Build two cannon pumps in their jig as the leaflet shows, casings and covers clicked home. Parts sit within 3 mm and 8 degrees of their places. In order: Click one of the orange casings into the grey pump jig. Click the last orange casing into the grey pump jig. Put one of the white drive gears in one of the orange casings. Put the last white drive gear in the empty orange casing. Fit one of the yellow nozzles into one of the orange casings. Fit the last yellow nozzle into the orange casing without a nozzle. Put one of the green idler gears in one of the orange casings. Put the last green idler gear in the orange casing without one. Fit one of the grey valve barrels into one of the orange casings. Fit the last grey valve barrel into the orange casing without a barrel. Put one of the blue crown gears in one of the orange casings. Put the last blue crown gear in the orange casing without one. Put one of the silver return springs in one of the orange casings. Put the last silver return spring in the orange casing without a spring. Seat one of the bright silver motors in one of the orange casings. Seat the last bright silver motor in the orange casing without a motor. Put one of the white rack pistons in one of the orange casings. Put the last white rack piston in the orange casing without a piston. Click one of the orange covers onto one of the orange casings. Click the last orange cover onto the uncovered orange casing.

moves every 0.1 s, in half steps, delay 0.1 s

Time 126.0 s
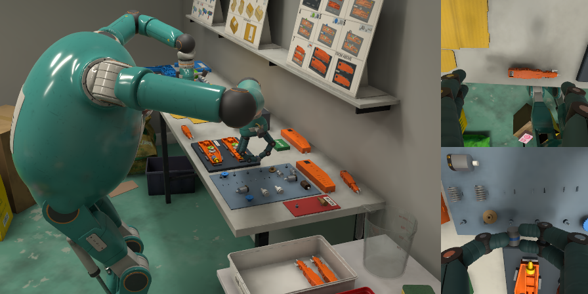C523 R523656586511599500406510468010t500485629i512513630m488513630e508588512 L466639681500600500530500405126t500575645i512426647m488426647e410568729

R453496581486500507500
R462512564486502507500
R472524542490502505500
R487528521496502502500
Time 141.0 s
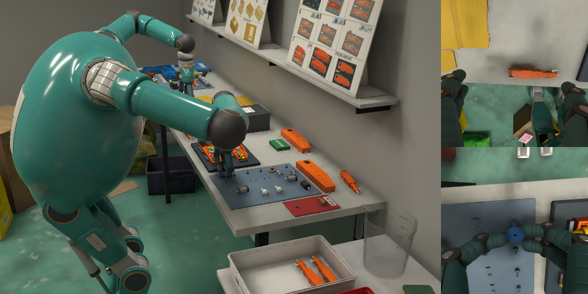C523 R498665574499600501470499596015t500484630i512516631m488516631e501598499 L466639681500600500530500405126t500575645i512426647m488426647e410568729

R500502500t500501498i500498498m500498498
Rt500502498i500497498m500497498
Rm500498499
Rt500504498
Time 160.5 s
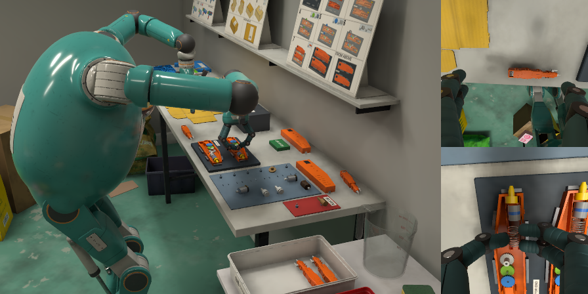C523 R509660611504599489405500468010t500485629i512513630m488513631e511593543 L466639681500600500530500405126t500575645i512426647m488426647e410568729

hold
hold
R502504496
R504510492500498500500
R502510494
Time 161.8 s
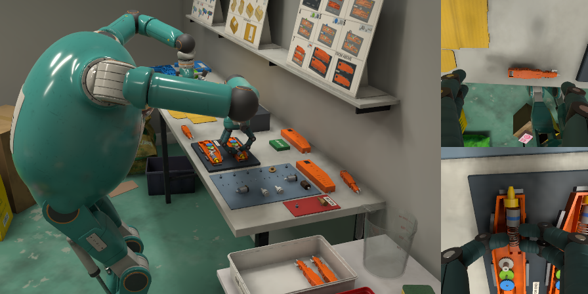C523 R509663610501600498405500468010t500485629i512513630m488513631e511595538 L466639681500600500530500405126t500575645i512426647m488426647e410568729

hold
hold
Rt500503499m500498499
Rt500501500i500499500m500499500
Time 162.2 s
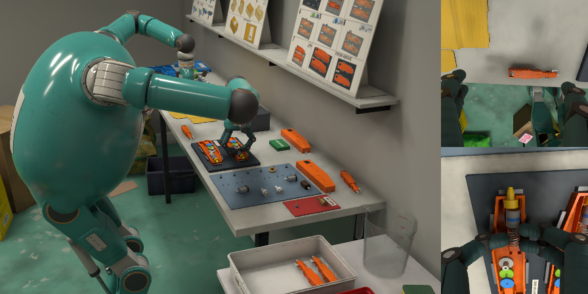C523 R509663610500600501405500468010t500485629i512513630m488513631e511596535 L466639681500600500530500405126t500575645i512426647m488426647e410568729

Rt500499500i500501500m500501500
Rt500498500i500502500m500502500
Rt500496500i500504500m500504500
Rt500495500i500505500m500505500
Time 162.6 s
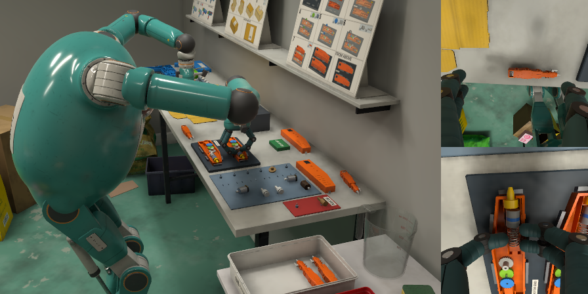C523 R509663610500600501405500468013t500484629i512514630m488514631e511596535 L466639681500600500530500405126t500575645i512426647m488426647e410568729

Ri500505500m500505500
Rt500498500
hold
hold
hold
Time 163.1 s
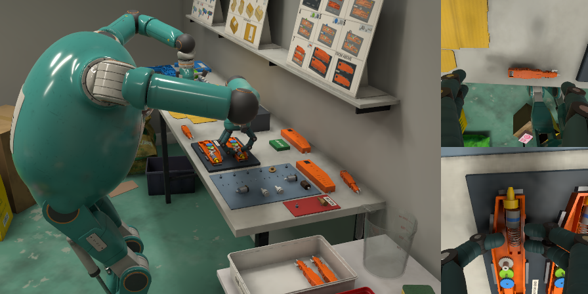C523 R509663610500600501405500468023t500479629i512519630m488519631e511596535 L466639681500600500530500405126t500575645i512426647m488426647e410568729

R500494500
R502484498
R501474486500510500500
R502470466500524500500
R504472432500546498500
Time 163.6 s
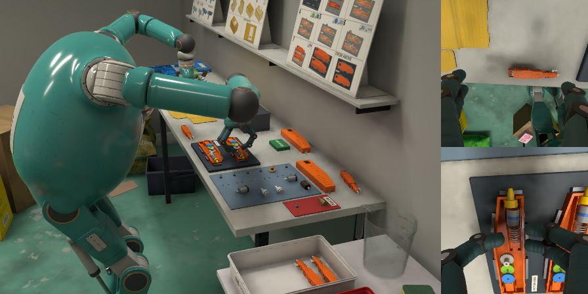C523 R510660609500600501404500470023t500479629i512519631m488519631e511594534 L466639681500600500530500405126t500575645i512426647m488426647e410568729

R504480400500566500500
R505490378500580500500
R505498370500584500500e465478376
R504506366500586502500e453472377
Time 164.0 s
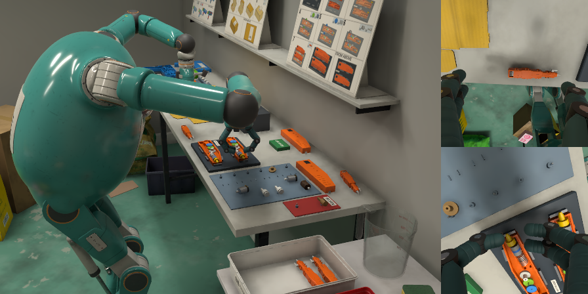C523 R511655589501600501401501516023t500479629i512520631m488519631e508591514 L466639681500600500530500405126t500575645i512426647m488426647e410568729

R505510370500584502500
R503514382500576502500
R502514398500566500500
R502514424498550500500
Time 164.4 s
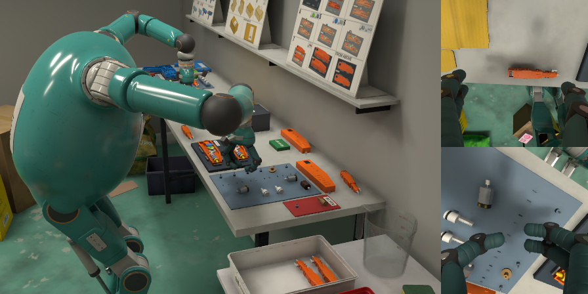C523 R511657562500600501429500570023t500479629i512520630m488519631e496585489 L466639681500600500530500405126t500575645i512426647m488426647e410568729

R501512450498534500500
R501508474500518502500
hold
hold
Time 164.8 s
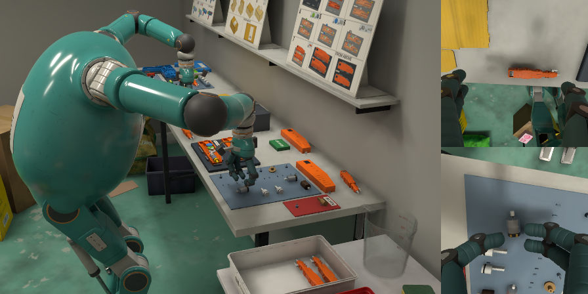C523 R511659549500600500451500587023t500479629i512520630m488519631e489582480 L466639681500600500530500405126t500575645i512426647m488426647e410568729

hold
R500514502498496500500
R500528502498494500500
R500530502
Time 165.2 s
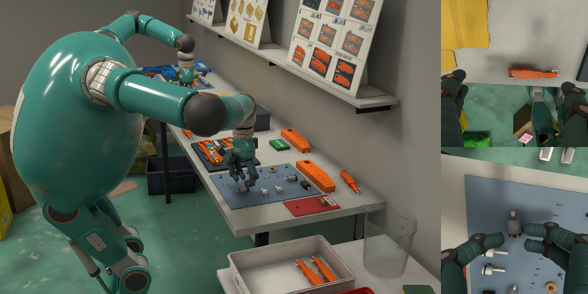C523 R512660549500600500450500587023t500479629i512520630m488519631e489583480 L466639681500600500530500405126t500575645i512426647m488426647e410568729

R500524500500498500500
hold
R500504500
hold
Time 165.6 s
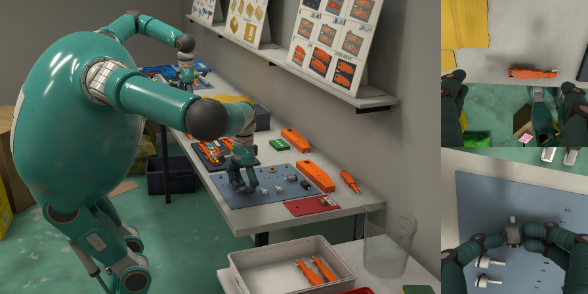C523 R512665549500600499449500586023t500479629i512520630m488519631e490585481 L466639681500600500530500404126t500575645i512426647m488426647e410568729

hold
Rt500507500i500495500m500495500
hold
Ri500495500m500495500
Rt500499500i500499500m500499500
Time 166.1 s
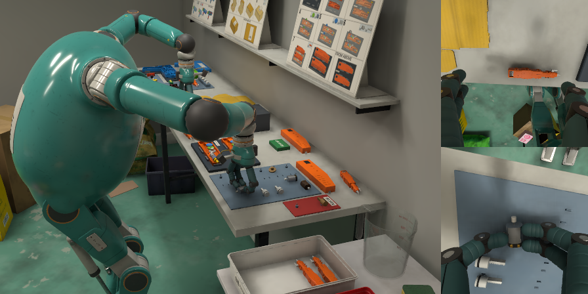C523 R512666550500600499449500586015t500484630i512516631m488516631e490585481 L466639681500600500530500405126t500575645i512426647m488426647e410568729

R500502500t500501498i500498499m500498499
Rt500503497i500497498m500497498
Rt500502498i500498498m500498498
Rt500503499i500498499m500497499
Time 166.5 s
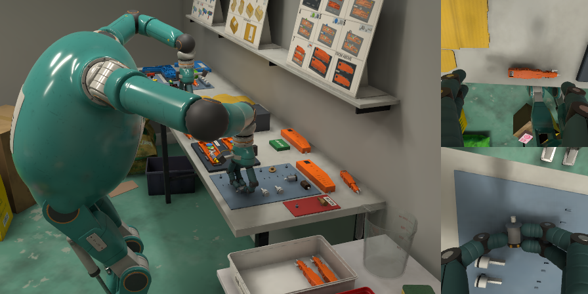C523 R512666550500600499449500586015t500483629i512516630m488515631e490586481 L466639681500600500530500405126t500575645i512426647m488426647e410568729

R500498500t500504498i500497499
R500492500
R498480502t500505498i500496499m500496499
R498468506500498500500
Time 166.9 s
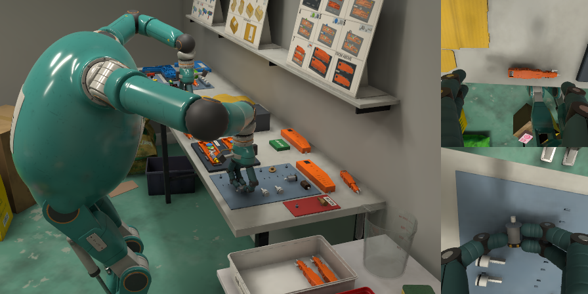C523 R511664550500600499449500586015t500483629i512515630m488515631e490585481 L466639681500600500530500405126t500575645i512426647m488426647e410568729

R491466525500488500500t500506497i500495498m500495498
R481474555500474500500
R475482582500462500500e545518559
R469486594500456500500
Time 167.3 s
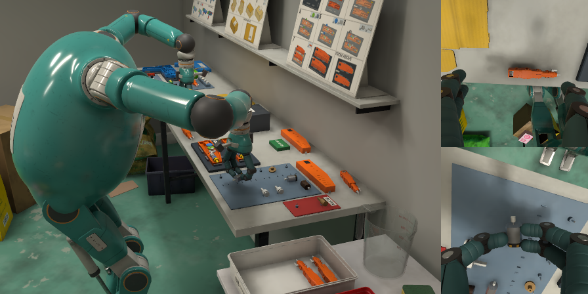C523 R509658558500600500437500578015t500483630i512515631m488515631e493585484 L466639681500600500530500405126t500575645i512426647m488426647e410568729

R466486600500454500500
R466488602500454502500t500507496m500494497
R466492602500454502500
R466494602500452500500
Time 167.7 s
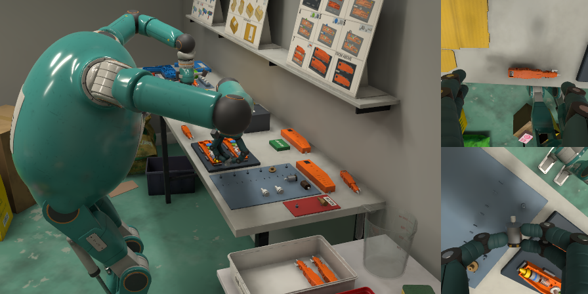C523 R501655580499600500414500552015t500483630i512515631m488515631e504590502 L466639681500600500530500405126t500575645i512426647m488426647e410568729

R466494602500452500500
R466494602502454500500
R464496600502454500500
R464498600502454500500
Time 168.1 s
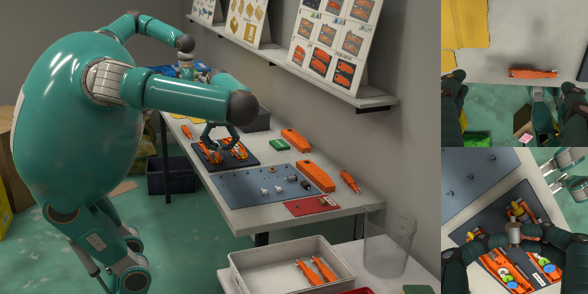C523 R494654602500600500402500518015t500483630i512515631m488515631e510594526 L466639681500600500530500405126t500575645i512426647m488426647e410568729

R466500600500454500500
R466502598500456500500e492494603
R469504588502460500500
R474506574502466500500
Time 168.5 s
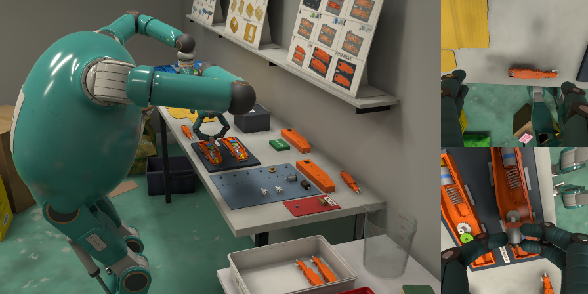C523 R486654623500600500401500484015t500483630i512515631m488515631e510595549 L466639681500600500530500405126t500575645i512426647m488426647e410568729

R481508553502476500500
R490514529502488500500
R497516510502494498500
R500510502
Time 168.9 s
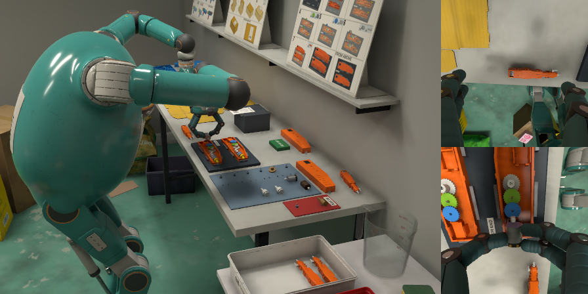C523 R483657633500600500405500469015t500483630i512515631m488515631e507595561 L466639681500600500530500405126t500575645i512426647m488426647e410568729

hold
hold
R500502502
R500504504502500500500
R500506504
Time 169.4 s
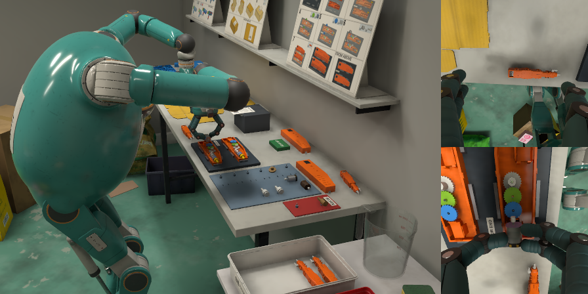C523 R483658633500600501405501469015t500483630i512515631m488515631e507596562 L466639681500600500530500405126t500575645i512426647m488426647e410568729

R500506502
R500508500
R500508500
R500508500
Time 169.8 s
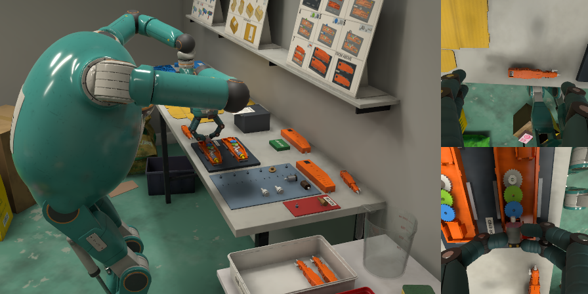C523 R483660634501600502405501469015t500483630i512515631m488515631e506597562 L466639681500600500530500405126t500575645i512426647m488426647e410568729

R498506500
R498506500
hold
hold
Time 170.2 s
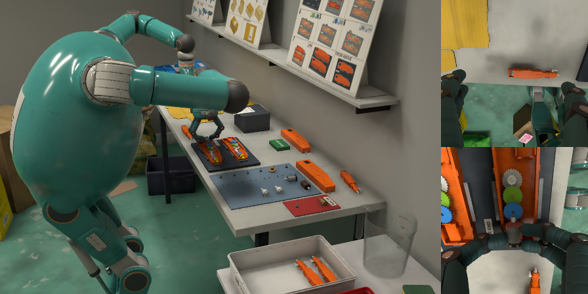C523 R483661634500600502405501469015t500483630i512515630m488515631e506597562 L466639681500600500530500405126t500575645i512426647m488426647e410568729

Rt500505497i500496498m500495498
Rt500502499i500499499m500498499
Rt500499500i500501500m500501500
Rt500498500i500502500m500502500
Rt500496500i500504500m500504500
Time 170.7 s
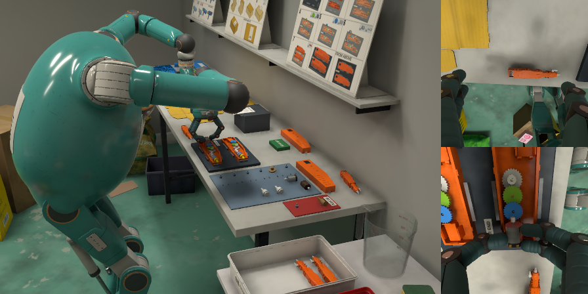C523 R483661634500600502405501469015t500483630i512515630m488515631e506597562 L466639681500600500530500405126t500575645i512426647m488426647e410568729

hold
Rm500503500
hold
hold
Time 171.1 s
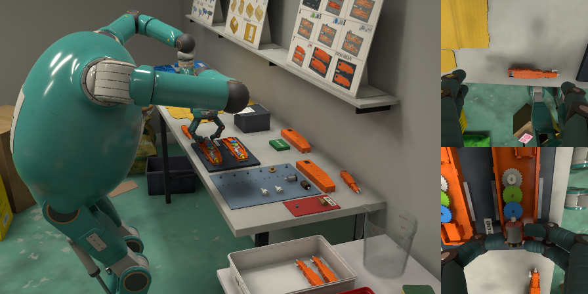C523 R483661634500600502405501469023t500479630i512519630m488519631e506597562 L466639681500600500530500405126t500575645i512426647m488426647e410568729

R500494500
R502484498500502500500
R511470487500510500500
R524462471500522502500
R551466443502540504500
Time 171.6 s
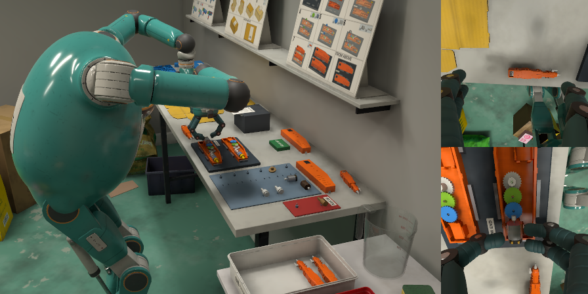C523 R483657633500600502404501472023t500479630i512519630m488520631e507596560 L466639681500600500530500405126t500575645i512426647m488426647e410568729

R574474420502556504500
R589484407500566502500
R597494404498568502500
R599502402498570502500
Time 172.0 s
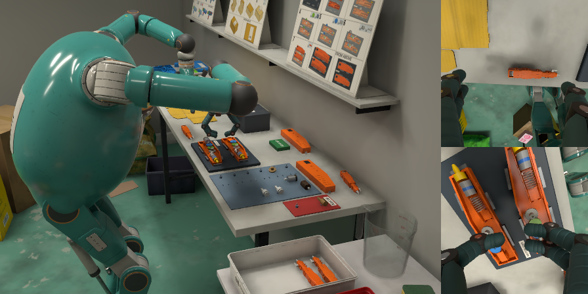C523 R498651617499600503401499510023t500479630i512519630m488520631e511593541 L466639681500600500530500405126t500575645i512426647m488426647e410568729

R599508402498570500500e494488404
R599510402498568500500
R599512402498568500500
R599516404500568500500
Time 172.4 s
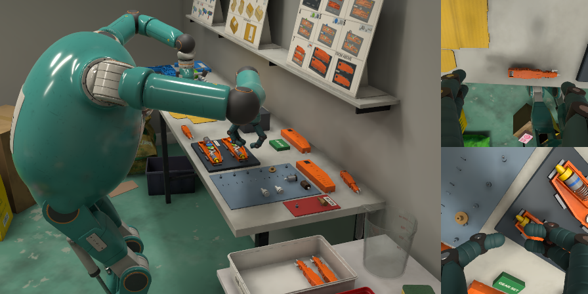C523 R520653596499600502419498559023t500479630i512519630m488520631e510591521 L466639681500600500530500405126t500575645i512426647m488426647e410568729

R597518406498568498500
R589518413498562498500
R576518426498554500500
R557518445500542500500
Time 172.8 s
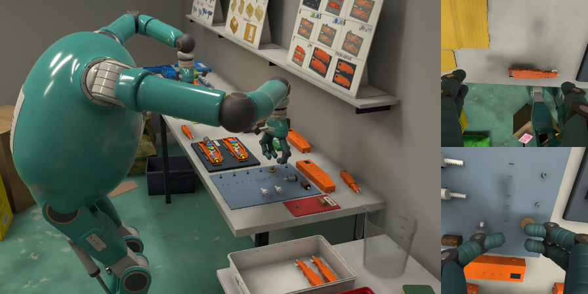C523 R541656576500600501458499591023t500479630i512519630m488520631e506591509 L466639681500600500530500405126t500575645i512426647m488426647e410568729

R540514460500530498500
R521506479498516498500
R508502494
hold
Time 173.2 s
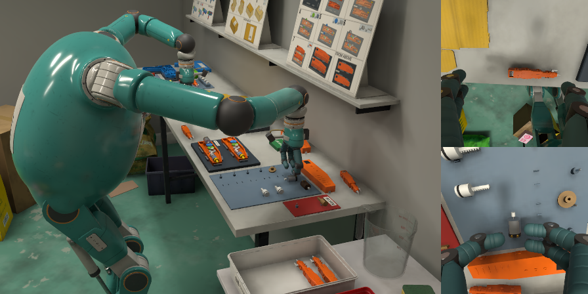C523 R550659566500600500480500598023t500479630i512519630m488520631e505592507 L466639681500600500530500405126t500575645i512426647m488426647e410568729

hold
R500514504500496500500
R500528506
R500532504500498500500
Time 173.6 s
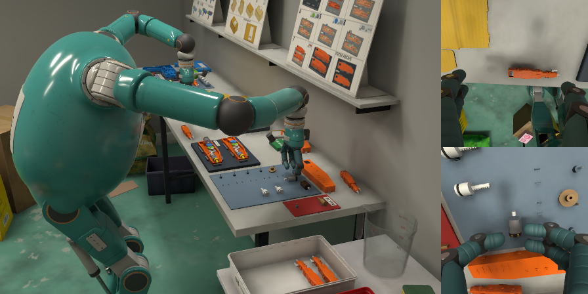C523 R550660567500600500479500598023t500479630i512519630m488520631e505593507 L466639681500600500530500405126t500575645i512426647m488426647e410568729

R500526500e500504502
hold
R500504500
hold
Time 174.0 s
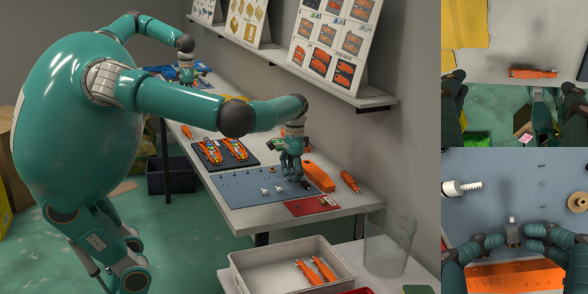C523 R550666567500600500478500598023t500479630i512519630m488520631e506594508 L466639681500600500530500405126t500575645i512426647m488426647e410568729

hold
Rt500506500i500496500m500495500
Ri500495500
R498500498m500495500
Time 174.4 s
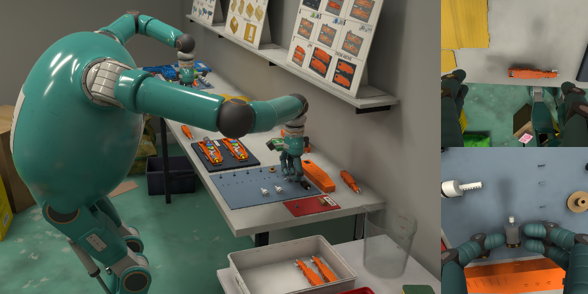C523 R550666567500600500478500598021t500481630i512519630m488519631e506595508 L466639681500600500530500405126t500575645i512426647m488426647e410568729

Rt500499500i500495501
Rt500501498i500499499m500498498
R500502500t500502497i500499498m500498498
Rt500503498
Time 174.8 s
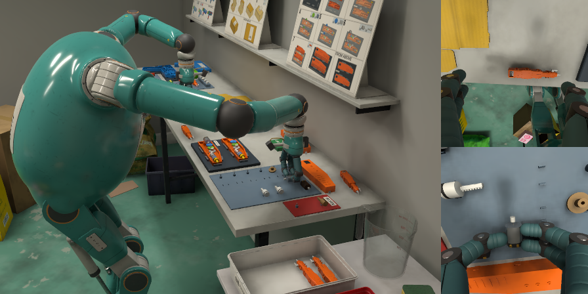C523 R550666567500600500478500598015t500483630i512515631m488515631e505595508 L466639681500600500530500405126t500575645i512426647m488426647e410568729

Rt500504498i500498499m500497499
Rt500504499i500497500
Ri500497499
R500494500t500505498i500496499m500496499
R500488500
R498474504500498500500
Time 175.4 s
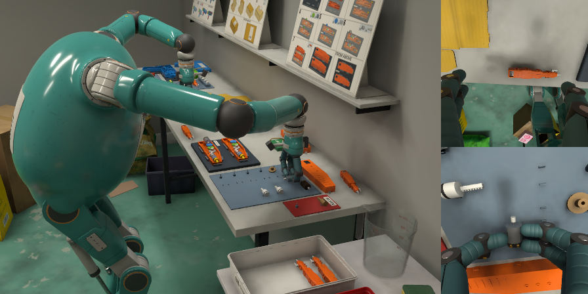C523 R550666567500600500478500598015t500483629i512515630m488515631e505594508 L466639681500600500530500405126t500575645i512426647m488426647e410568729

R495466510500492500500t500507497i500495498m500494498
R482470533502478500500
R465478558500462500500
R452484577500450500500
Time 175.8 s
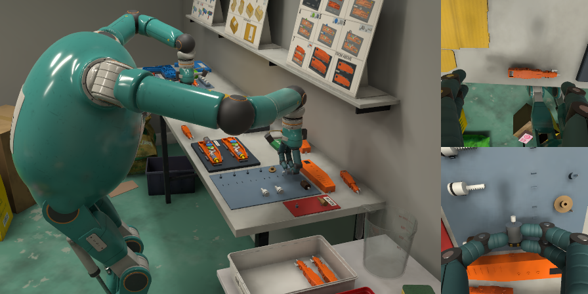C523 R548660570500600501471499596014t500484630i512515631m488515631e506592508 L466639681500600500530500405126t500575645i512426647m488426647e410568729

R447488587500442500500
R445490589500440500500
R445492591500442500500
R445494591500442500500e512498565
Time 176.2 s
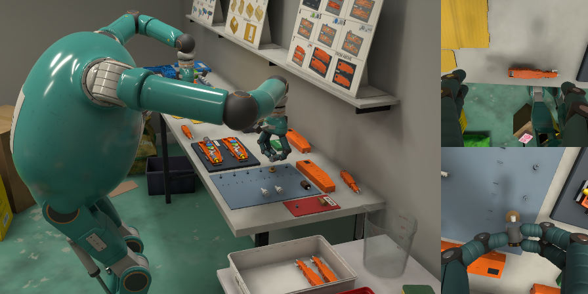C523 R537657588500600501435500576014t500484630i512515631m488515631e509593518 L466639681500600500530500405126t500575645i512426647m488426647e410568729

R443496591502442500500e508496570
R443496591502442500500
R443498589500442500500
R445500589500442500500
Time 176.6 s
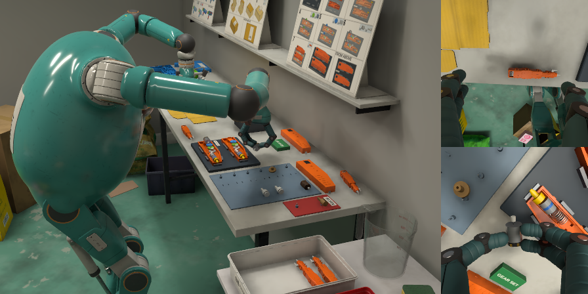C523 R525655608500600502409499540014t500484630i512515631m488515631e511593533 L466639681500600500530500405126t500575645i512426647m488426647e410568729

R447498589500442500500
R445500589500444500500
R447502583500446500500
R454502571502454500500
